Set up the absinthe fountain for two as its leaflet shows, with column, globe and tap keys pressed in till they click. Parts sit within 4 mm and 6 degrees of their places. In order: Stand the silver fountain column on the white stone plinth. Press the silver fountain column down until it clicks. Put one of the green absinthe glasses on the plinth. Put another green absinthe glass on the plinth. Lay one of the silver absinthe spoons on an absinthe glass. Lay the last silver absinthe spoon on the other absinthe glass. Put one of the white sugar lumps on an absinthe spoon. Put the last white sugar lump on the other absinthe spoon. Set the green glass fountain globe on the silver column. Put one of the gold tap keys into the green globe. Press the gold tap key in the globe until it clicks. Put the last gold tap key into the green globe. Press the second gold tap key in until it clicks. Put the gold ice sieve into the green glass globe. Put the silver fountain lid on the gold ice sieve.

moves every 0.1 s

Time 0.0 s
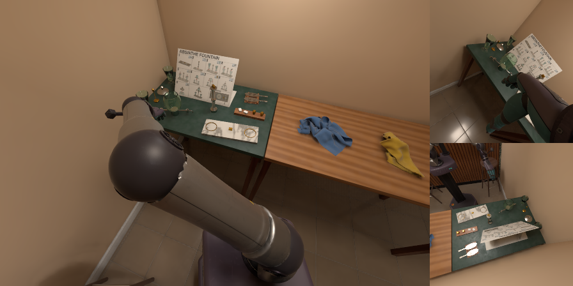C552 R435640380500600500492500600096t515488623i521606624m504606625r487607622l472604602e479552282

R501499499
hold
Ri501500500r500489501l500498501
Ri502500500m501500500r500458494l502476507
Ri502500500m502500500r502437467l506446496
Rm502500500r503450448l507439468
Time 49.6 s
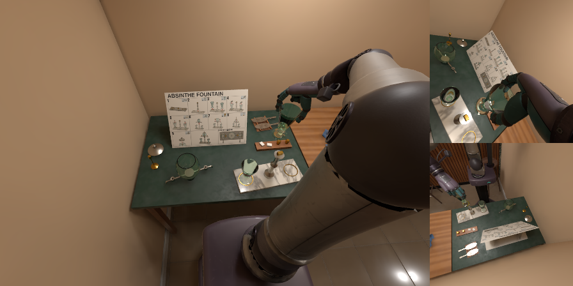C552 R568602362499600500437499578060t515509624i524584626m506584625r490542557l478541551e539528273

R561521489500509499500
R554533490500506499500e515506531
R547543491
R538552493
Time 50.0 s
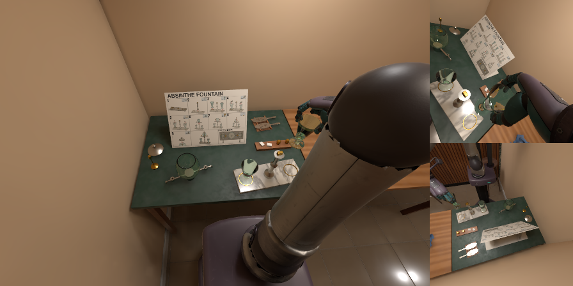C552 R587614359499600500443499582060t515509624i524584626m506584625r490542557l478541551e544529282

R531557494
R523560495500500500500
R517561496
R512560496
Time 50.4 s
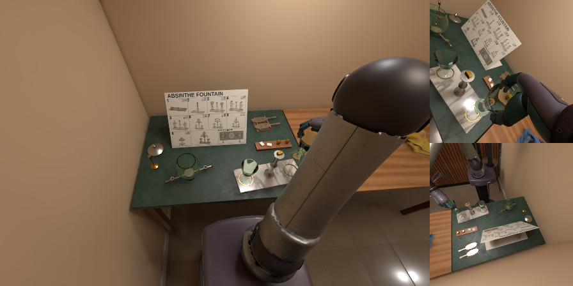C553 R595636358499600500443499582060t515509624i524584626m506584625r490542557l478541551e553534295

R509556497
R505550497
R503544498
R501534498
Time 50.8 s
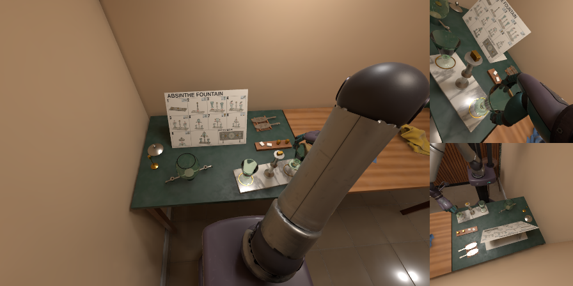C553 R597654357499600500443500582060t515509624i524584626m506584625r490542557l478541551e562540304

R500526498
R499516499
R500510499
R500504499
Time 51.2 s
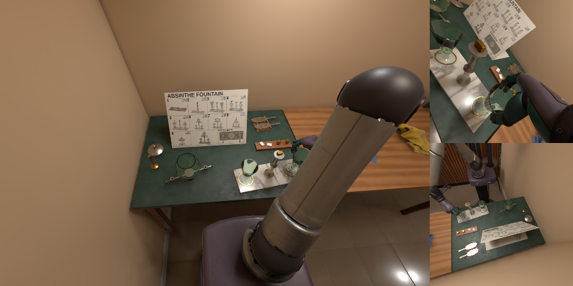C553 R597661357499600500443500582060t515509624i524584626m506584625r490542557l478541551e565544307

hold
hold
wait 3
R498499499
hold
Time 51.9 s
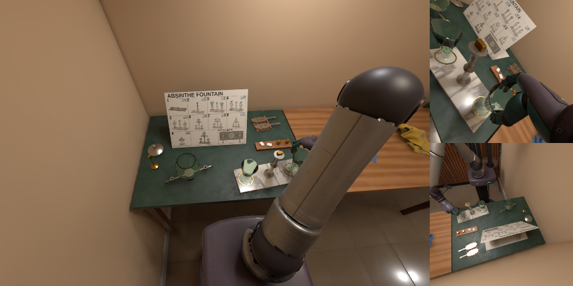C553 R597661357499600500443500582060t515509624i524584626m506584625r490542557l478541551e566544307

hold
R499498499t502514499r500501499l500501500
hold
hold
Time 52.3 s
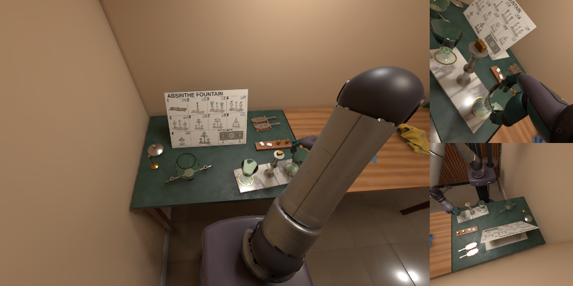C553 R597661357499600500443500582060t516509624i524584626m506584625r490543556l478542551e566544307

R499501498
R499504498e499502505
R498506498
R499507499
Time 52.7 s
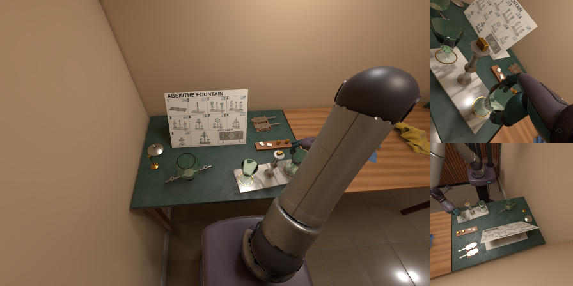C553 R596663357499600500443500582060t516509624i524584626m506584626r490543556l478542551e566544308

R499508499t499514499
R500507498
R500504498
hold
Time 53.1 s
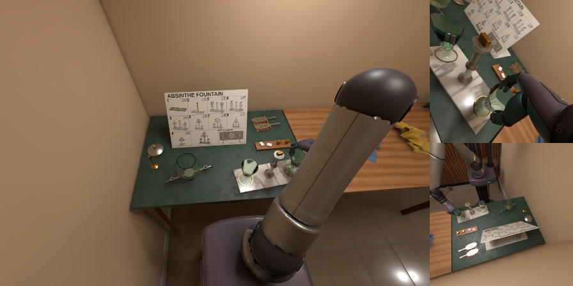C553 R596665357499600500443500582060t515509624i524584626m506584626r490543556l478542551e567546310

hold
R499499499
hold
Rt501511500i499495500m500494499
Rt500504500i500498500m500498500
Rt500499500i500501500m500501500
Rt500497500i500503500m500503500
Rt500496500i500505500m500505500
Rt500488500i500513500m500513500r500498504l501498502
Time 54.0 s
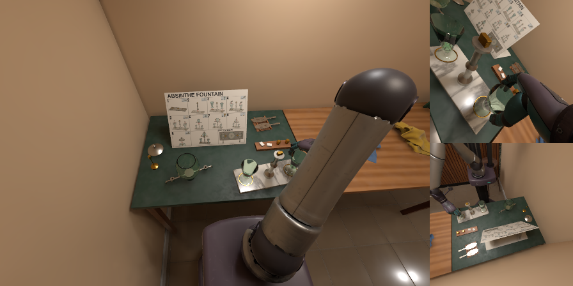C553 R596665357499600500443500582067t515505624i524588626m506587626r490543556l478542551e567546310

R500500499t500487500i500510500m500511500r500499504l500499503
Rt500493500r500498507l501498505
R500498499t500499500l500499503
R500491499t500502500r500500503
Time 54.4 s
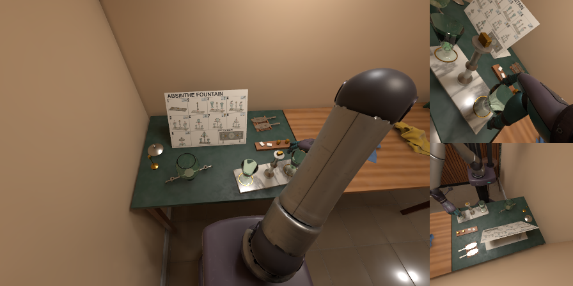C553 R596665357499600500443500582088t515495624i524597626m506598626r490540563l478540556e567546310

R499483499r500500502l500500502
R499477499t500501500r500500502
R499477498
R500484499r500500501l500500502
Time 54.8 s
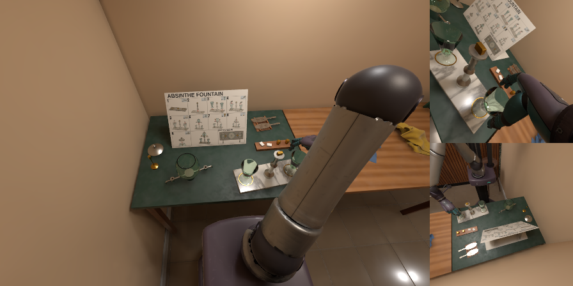C553 R596659357500600500443500582086t515496624i524597626m506598626r490541565l478540558e564543307

Rr500500501
Rl501500501
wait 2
Ri499500500m500499500
Rt500498500i498503500m499484497
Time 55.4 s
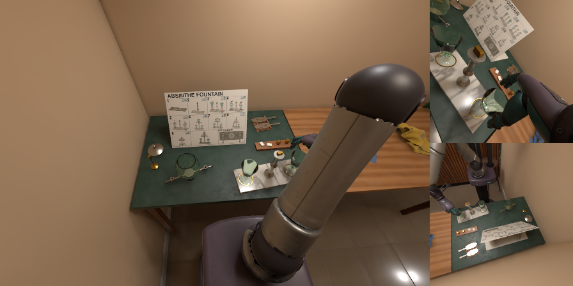C553 R596657357499600500443500582086t515496624i524597626m506598626r490541566l479540559e563542306

Rt500495499i495506499m498460482
Rt500493499i493507498m499454464
Rt500494499i494505498m501466454
Ri496502499
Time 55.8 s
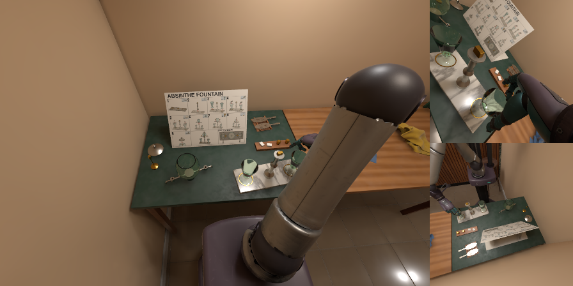C553 R596657357499600500443500582072t515489623i517605624m505548589r490541566l479540559e563542306

Rm501496486
Rm501499496
Rm500500499
R499496501t500511501i500489501
R498491507
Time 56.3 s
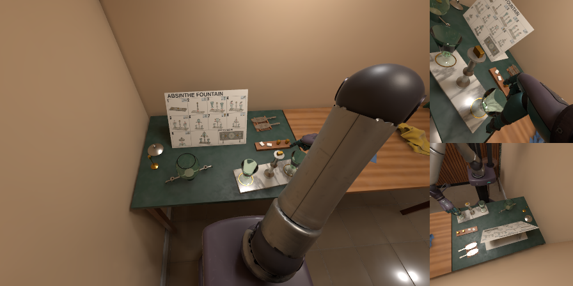C553 R596657357499600500443500582067t515491624i515602625m506544575r490541566l479540559e563542306

R495489518500501500500t500513500i500486498
R492492531500503500500t500510496i500486488
R489498544501505499500t500511489i501485483
R487503554501507499500t501512484i501493488
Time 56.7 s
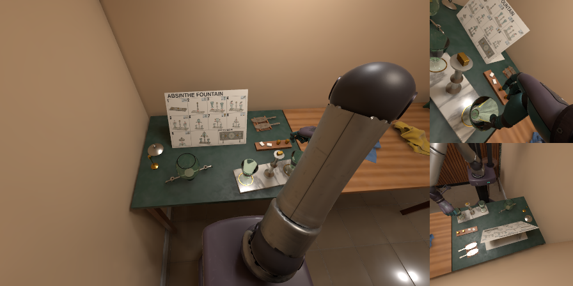C552 R594654367500600500445500584039t516508620i515580614m506544575r490541566l479540559e561542308

R486507560502508499500t500507488i500498494e492514526
R485510562502509499500t500504493i500500498
R485513562502509499500t499501500i500498499m500500499
R485514562502510498500t500501499i500500499m501500500
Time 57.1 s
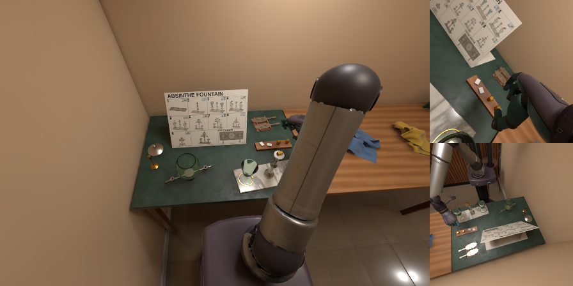C553 R589658389501600501454499589030t516515608i516578608m506544574r490541566l479540559e559548318

R486516561502510498500
R486518560503510498500
R486522559503509498500t500500499m499500500e489532533
R486525558502509498500m499500500
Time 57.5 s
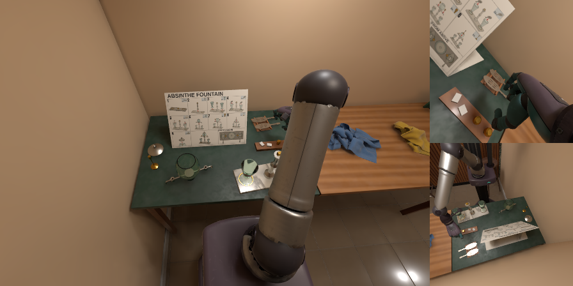C553 R584664411503600503465498594030t516516607i516578607m507544574r490541566l479540559e556558329

R487530555502509498500
R488536550502509498500
R491539541502508499500
R493539530502507499500
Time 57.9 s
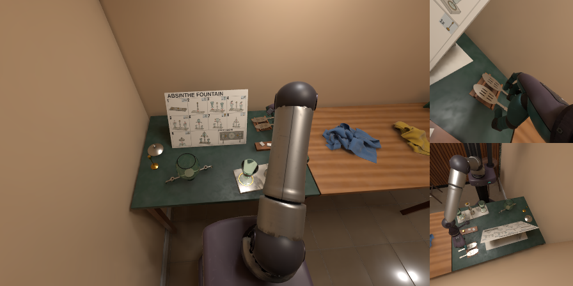C553 R580674427505600504473498596030t516516607i516578607m506543574r490541566l479540559e552573340

R496534519
R498527509
R500519503501501499500
R501512500
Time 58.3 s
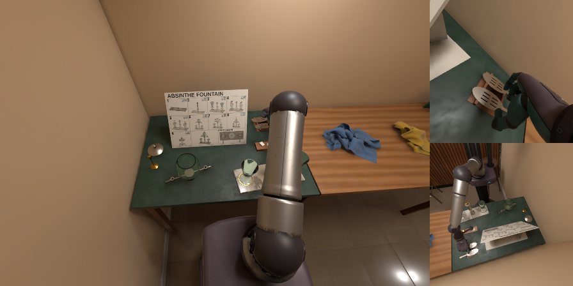C553 R578687434506600504478497598030t516516607i516578607m506543574r490541566l479540559e553582344

R500507500e498507503
hold
hold
hold
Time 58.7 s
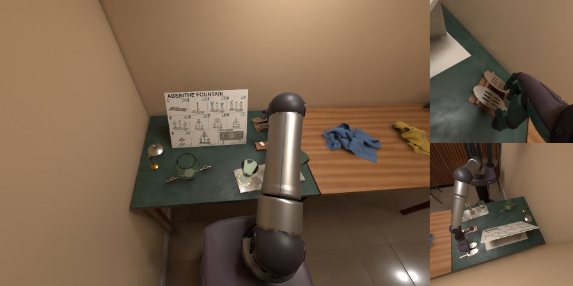C553 R578689435506600505478497598030t516516607i516578607m506543574r490541566l479540559e552583345

hold
R500505498
R500511498
R500515498
R500515499
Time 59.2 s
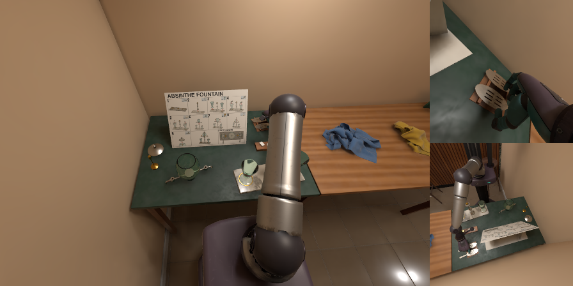C553 R578691435506600505479497598030t516516607i516578607m506543574r490541566l479540559e553585345

R500512499
R499509499
R499505499
hold
